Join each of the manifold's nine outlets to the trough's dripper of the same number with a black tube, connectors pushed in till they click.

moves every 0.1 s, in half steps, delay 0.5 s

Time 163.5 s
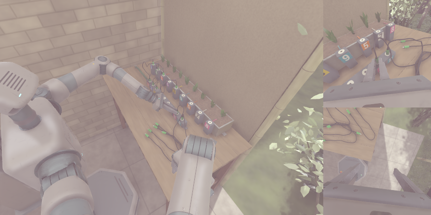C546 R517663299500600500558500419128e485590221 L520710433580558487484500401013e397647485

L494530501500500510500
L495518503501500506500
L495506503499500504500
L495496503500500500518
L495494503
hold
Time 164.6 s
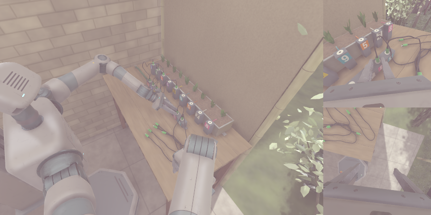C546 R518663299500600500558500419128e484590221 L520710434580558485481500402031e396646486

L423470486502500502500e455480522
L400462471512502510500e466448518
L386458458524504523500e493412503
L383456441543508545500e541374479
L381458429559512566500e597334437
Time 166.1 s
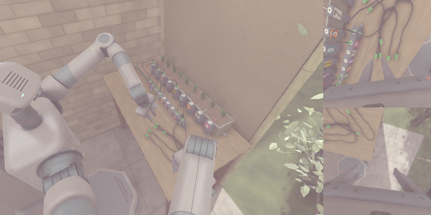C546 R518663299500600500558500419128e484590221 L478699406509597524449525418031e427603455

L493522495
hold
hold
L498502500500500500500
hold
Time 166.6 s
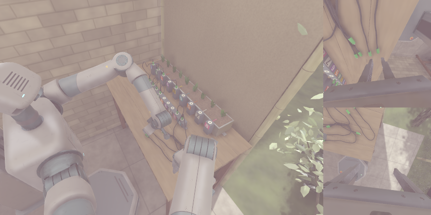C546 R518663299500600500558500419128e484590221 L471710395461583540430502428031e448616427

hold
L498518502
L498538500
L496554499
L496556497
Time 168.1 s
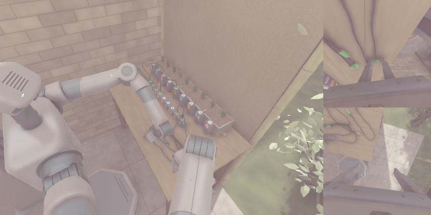C546 R518663299500600500558500419128e484590221 L471723394459582540430500429031e450626424

hold
L498490502
L498478500
L500456500500498498500
L500432498501498494500
L502402500501494486500
L504374503500492476500
L504350511501488460500e446362541
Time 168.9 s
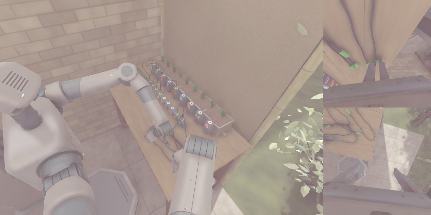C546 R518663299500600500558500419128e484590221 L471722394459582540430500429013e450625424

L505334517500484447500e425344553
L504326531496480436500e399336571
L506326546491478429500
L504342574487478426500
L505364603484478424500
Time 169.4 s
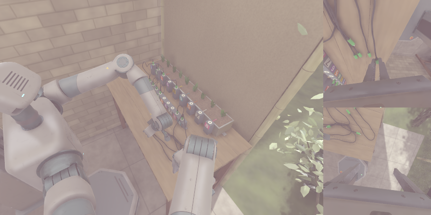C546 R518663299500600500558500419128e484590221 L472704395467586540433508427013e446610428

L508408634479478425500
L510454654475478424500
L514506665471478427500
L518546664469480427500
L524574657465480428500e334650660
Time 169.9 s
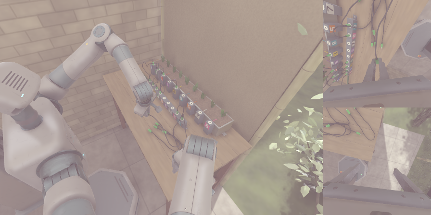C546 R518663299500600500558500419128e484590221 L473672405504594534453532418013e421581446

L529590648460482430500e335678640
L537602639458484433500e344698615
L544606632457486437500e358700587
L551608621459488446500e390682557
L557602610464490455500e427656531
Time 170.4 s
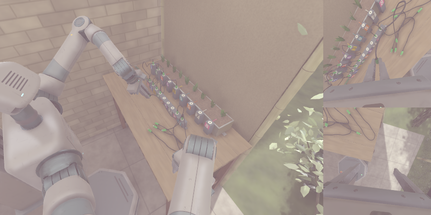C546 R518663299500600500558500419128e484590221 L476672436546586521483532407013e387592479

L560590591473494469500e469618515
L563576575482496478500e503586505
L563558554e529554497
L558544539e544532494
L546528525
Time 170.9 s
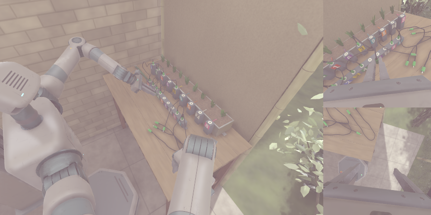C546 R518663299500600500558500419128e484590220 L485692461576565506501508400013e361627495

L532516514
L519508508
hold
hold
hold
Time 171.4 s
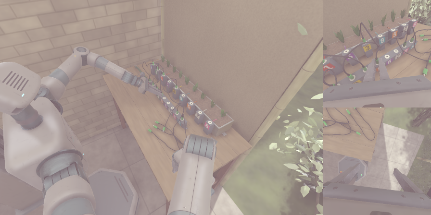C546 R518663299500600500558500419128e484590221 L496704472581558502503500400013e364638496

hold
hold
hold
hold
L497504495
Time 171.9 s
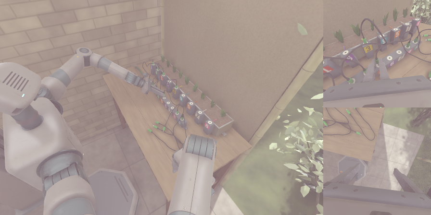C546 R518663299500600500558500419128e484590221 L499705473581558502503500400013e366639495

L497510493
L498516491
L497518495500498500500
L496522497500490502500
L496524499500482502500
L496528499499474506500
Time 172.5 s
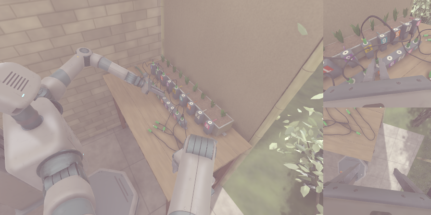C546 R518663299500600500558500419128e484590221 L499705473581558503503500400013e366640495

L494536499499470508500e530534491
L492544499496470509500e534528490
L490548500496470511500
L490552500495470513500
L490554500495470513500
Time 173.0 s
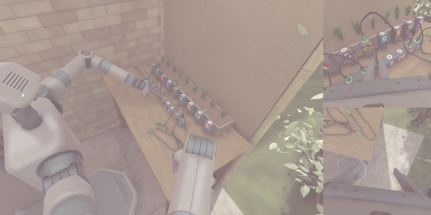C546 R517663299500600500558500419128e484590221 L499708472581558509510500401013e368645495

L490554498495472515500
L490544498495474513500
hold
hold
L490544500494496511500
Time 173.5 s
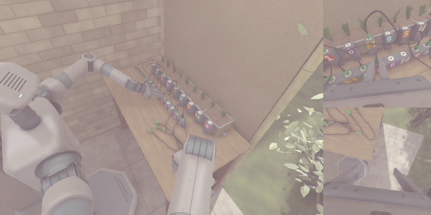C546 R517663298500600500558500419128e484590221 L499710472577558525530500405013e373650493

hold
hold
hold
L492530500496498509500
L494518501497500506500
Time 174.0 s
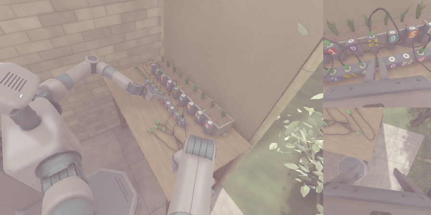C546 R517663298500600500558500419128e485590221 L499710472574559533540500408012e377652492

L495506503499500504500
L495496503500500500519e502490500
L495494503e502490500
hold
L498490500
L496492497
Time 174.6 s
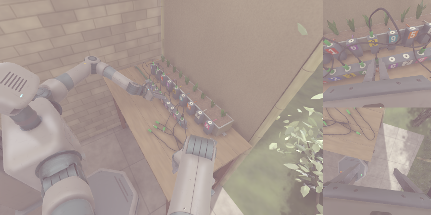C546 R518663299500600500558500419128e484590221 L499710472574559533540500409012e377652492

L493488497
L487478492
L475458481
L462440464502502502500
L450426440506504509500e506446503
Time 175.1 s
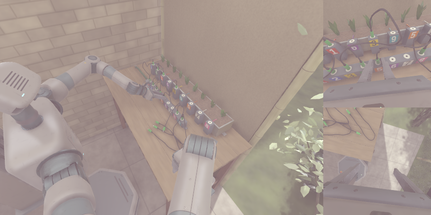C546 R518663299500600500558500419128e484590221 L499710472574559533540500409031e377651492

Re503496505 L443422414514506521500e538428493
Re503496505 L441430389527512542500e588398474
L442444373539520564500e636376446
L444462361547528588500
L446476356548534603500
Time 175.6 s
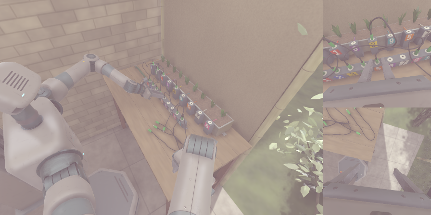C546 R518663299500600500558500419128e484590221 L494702468574559533540501408031e375647493

L446492352542538614500
L449506350533542618500
L453524349520544620500
L458540354510546620500e655476325
L464558367498548618500e634492326
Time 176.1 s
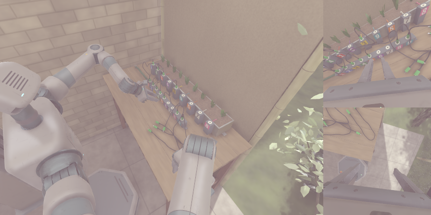C546 R518663299500600500558500419128e484590221 L485692444550577539520534408031e399625483

L470570387489546612500e615508330
L479574417482542596500e589532360
L486570444479534578500e566556396
L491558470482524552500
L492544486489514528500
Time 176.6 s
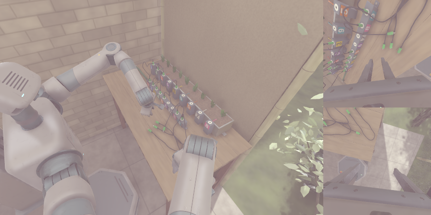C546 R518663299500600500558500419128e484590221 L477697416494589545461539417031e433614453

L495526495493508513500
hold
hold
hold
hold
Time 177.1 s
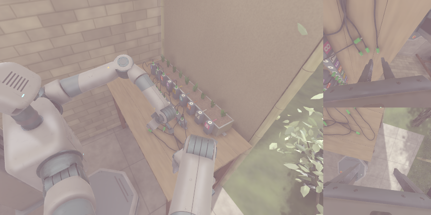C546 R518663299500600500558500419128e484589221 L475710405459582539432502426031e446622434

hold
L498518500
L496536497
L496554497500502500500
L496556497
L498546498
L498532500500500498500
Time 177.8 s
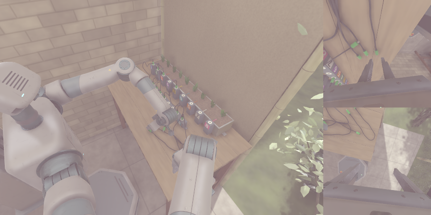C546 R518663299500600500558500419128e484590221 L475712405458582539431499428031e447624433

L498516500
hold
hold
L498500500500500500469
hold
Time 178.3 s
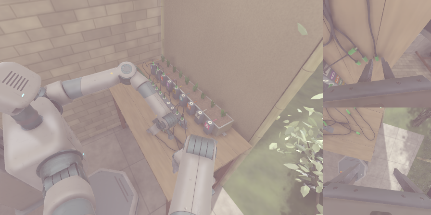C546 R518663299500600500558500419128e484590221 L475721404458582540431499428031e448631432

hold
hold
hold
hold
L498488502
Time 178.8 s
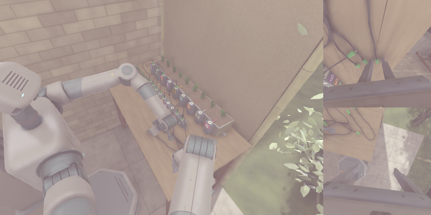C546 R518663299500600500558500419128e484590221 L475723404459582540431500428015e448631432

L498472500500500498500
L498440498501498492500
L501408496503494484500
L502372498506486467500
L504344503510478447500
L504324511508472426500
L505318525504468411500e397326570
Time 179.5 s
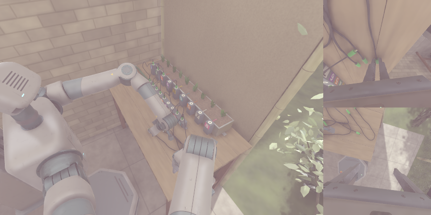C546 R518663299500600500558500419128e484590221 L475720404459582540431501428013e448629432

L508330556498464404500
L514356590490464400500
L524418624482464399500
L531484648476466400500
L541544650469468405500
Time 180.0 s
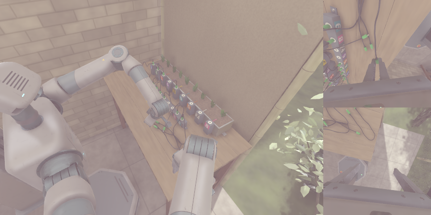C546 R518663299500600500558500419128e484590221 L477691405485590541446528420013e437603441

L547578641462472408500
L556596626456476410500
L565606620453478414500e371714624
L573604609455480426500e387706593
L577596598460484440500e418680556
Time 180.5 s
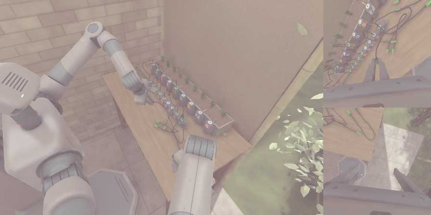C546 R518663299500600500558500419128e484590221 L481677428537586535492541409013e407593468

L577578579473490460500e459630525
Re503502507 L572562560484496477500e491586506
L561540542494498489500e513546496
L546524527
L528512515
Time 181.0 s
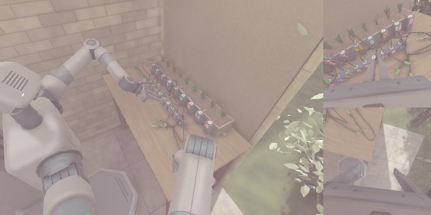C546 R518663299500600500558500419128e484590220 L494696451573564522521509403013e384629490

hold
hold
hold
hold
hold
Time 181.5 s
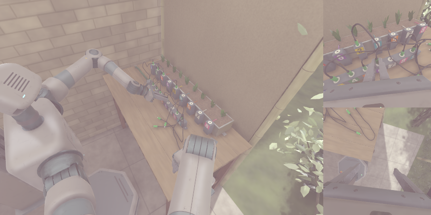C546 R518663299500600500558500419128e484591221 L505704460579558520524500403013e384640491

hold
L498498500
hold
L498504498
L497510493
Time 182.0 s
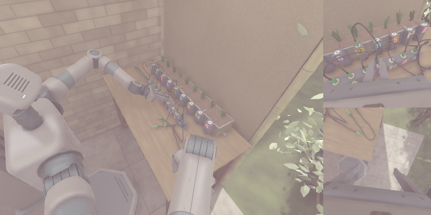C546 R518663299500600500558500419128e484591221 L506705460579558520524500403013e384640491

L498516491
L497518493
L496520497500506500500
L496522501498514502500
L494528501497522506500
L493536503497526507500
L493542503498528510500e493482503
L493546503498528512500e498480502
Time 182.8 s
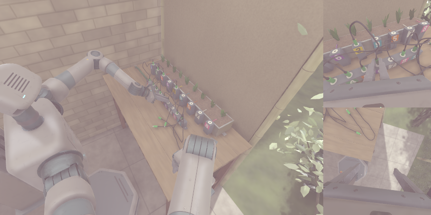C546 R518663299500600500558500419128e484591221 L506707459579558520524500403013e385643490

L493548503500528512500e500486500
L491546502500526512500e502484500
Re502498502 L491546502500526512500e509478498
L493546503500526512500e515470495
L493544503500520512500e520470493
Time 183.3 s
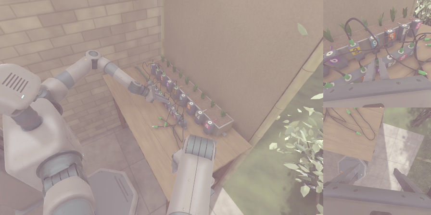C546 R517663299500600500558500419128e484591221 L506710459581558507509500400013e381641492

Le520480493
hold
hold
hold
hold
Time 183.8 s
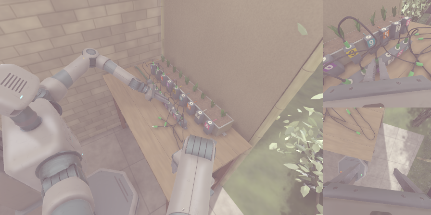C546 R517663299500600500558500419128e484591221 L506710459581558492491500400013e379638493

L493530503500500508500
L495518503501500506500
L495506503499500504500
L495496503500500502519
L495494503500500500500
hold
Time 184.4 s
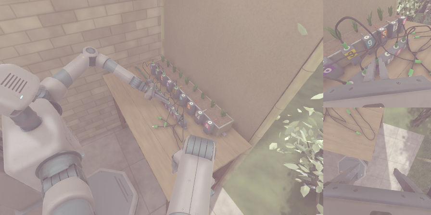C546 R517663298500600500558500419128e484591221 L506710459581558490487500401012e379637493

hold
hold
L488494498
L478490498
L454482495
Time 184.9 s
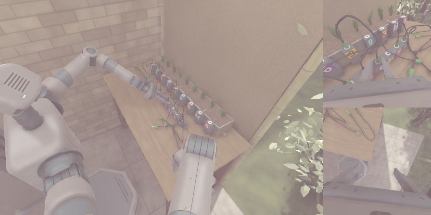C546 R518663299500600500558500419128e484591221 L506710460580558489487500401031e377637493

L432472493
L406462489502500502500e426474515
L391450482507502507500
L386440469521504520500e440422505
L388434457536510535500e479388490
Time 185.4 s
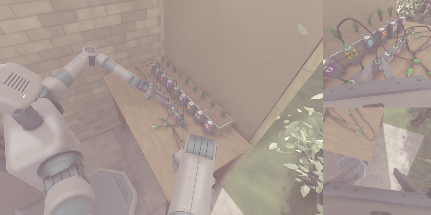C546 R518663299500600500558500419128e484591221 L503709459580558489487500401031e375636493

L406432436553514557500e553354467
L428434419564520573500e624324434
L467450406565524585500e695344402
L502470401562526591500e739396376
L534502407556526594500e757452357
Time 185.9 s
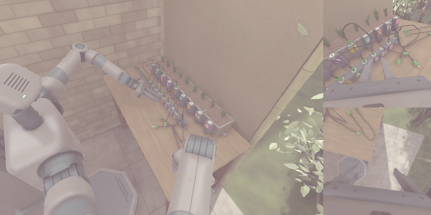C546 R517663299500600500558500419128e484591221 L484699455576565493485507401031e362627495

L553532414548528594500
L556556431540528593500
L550572450531528593500
L540578469526528588500
L530576483518526581500
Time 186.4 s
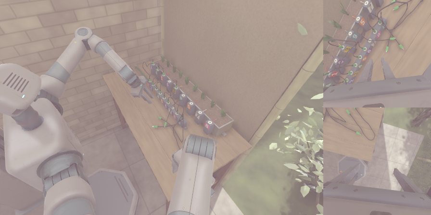C546 R518663299500600500558500419128e484591221 L480691439534592517461530413031e394602480

L522568492512522565500
L513552498506516544500
L506534501
L502518502502504509500
hold
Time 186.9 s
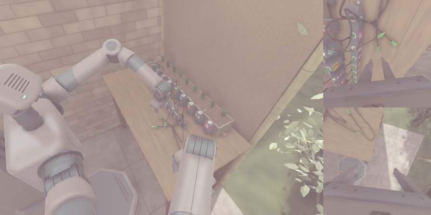C546 R518663299500600500558500419128e484591221 L490705430480591535432512428031e435613448

L498502502
hold
hold
hold
L496518501486496487500
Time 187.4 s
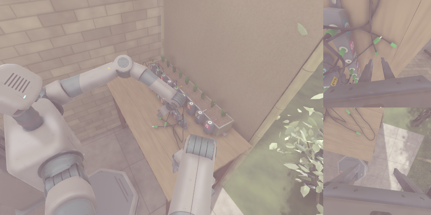C546 R518663299500600500558500419128e484591221 L492712430464585539426500433031e444623438

L496538501474492477500
L493554503474492477500
L496556501
L496546499
L498532498496498497469
hold
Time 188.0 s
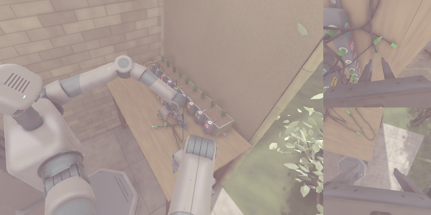C546 R518663299500600500558500419128e484591221 L492713430466587537426500433031e442623442

L498506500
hold
hold
hold
hold
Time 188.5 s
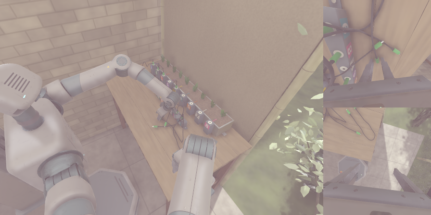C546 R518663299500600500558500419128e484591221 L492722430473592528428500430013e439627447

hold
L496490499
L494472499500500498500
L491438494503494493500
L489400492508484481500
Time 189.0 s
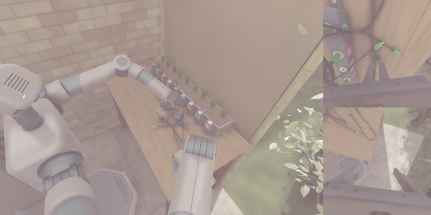C546 R518663299500600500558500419128e484591221 L492722430473592527429500430012e439628447

L492362490515468462500e460382519
L497334495519454442500
L507316503520442424500
L520312512516436413500
L545322531510434404500
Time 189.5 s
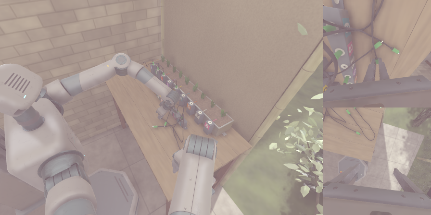C546 R518663299500600500558500419128e484591221 L491716429476593528431503428012e437622449

L570340550502436401500
L600386576493438397500e434456539
L622436596485442395500
L632498608477446394500
L632544612472450397500
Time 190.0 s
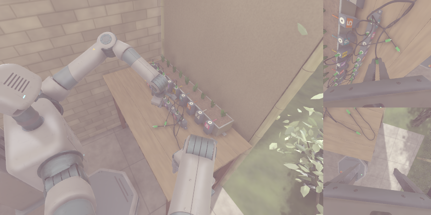C546 R518663299500600500558500419128e484591221 L493686430504593536464536414012e426599453

L617580603469458407500
L599596590468468421500e507652562
L578596574476478445500
L558586558484488466500
L539568542493494482500
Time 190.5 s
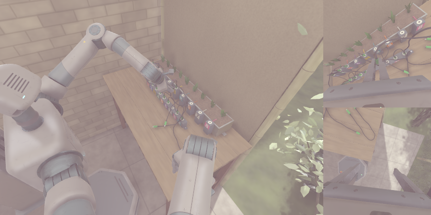C546 R518663299500600500558500419128e484591221 L516671448551574543533530410012e413595464

L523550527
L511530516
hold
hold
hold
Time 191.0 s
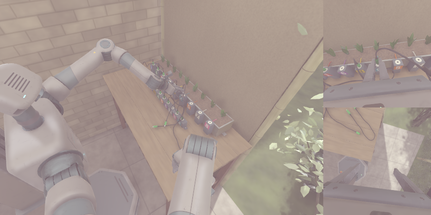C546 R518663299500600500558500419128e484591221 L532687463569558543553501415012e415619472

hold
L497508495
L498516491
L498520491
L497520495500502500500
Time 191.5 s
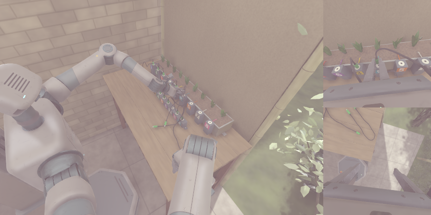C546 R518663299500600500558500419128e484591221 L533691465570557543553500415012e415623473

L496520499500508502500
L495522503497516504500e488508512
L493526503497522506500e481504517
L493528503497522506500
L494528501497516506500
hold
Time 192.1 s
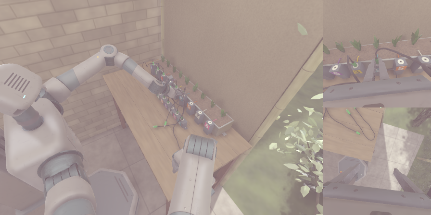C546 R518663299500600500558500419128e484591221 L533694464570557543553500415012e416625472

hold
L492522499497502507500
hold
hold
hold
